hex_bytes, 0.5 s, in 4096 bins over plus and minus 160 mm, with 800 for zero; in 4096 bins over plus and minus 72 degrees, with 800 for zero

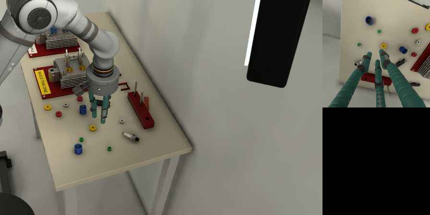R -81 859 799, -1 100 0, -100 -1 9, 29. Base. Camera 1808, 10 70 71, 99 -15 0

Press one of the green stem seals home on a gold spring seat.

AC95EEA9E800800800C52800800800
